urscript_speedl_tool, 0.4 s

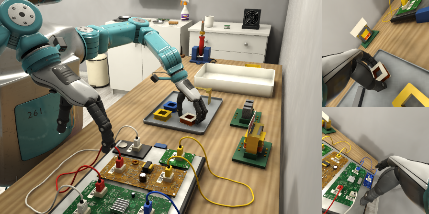R -144 281 474, 0 100 0, 87 0 -49, 96, tips 15 -12 123, 21 106 124, 4 106 125. L 102 491 952, 0 100 0, -77 0 64, 63, tips 15 -8 124, 21 -86 126, 4 -85 125. Base. Camera 516, 0 43 90, 100 0 0

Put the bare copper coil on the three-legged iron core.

speedl(in_tool([0.000, 0.000, 0.000, 0.00, 0.00, 0.00]), a=5) # right
rq_move(0) # right
set_thumb([0.000, 0.000, 0.000]) # right
set_index([0.000, 0.000, 0.000]) # right
set_middle([0.000, 0.000, 0.000]) # right
speedl(in_tool([0.000, -0.001, 0.007, 0.00, 0.00, 0.00]), a=5) # left
rq_move(165) # left
set_thumb([0.003, -0.050, -0.008]) # left
set_index([-0.002, 0.032, -0.004]) # left
set_middle([0.000, 0.018, -0.004]) # left
set_base([0.000, 0.000, 0.000])
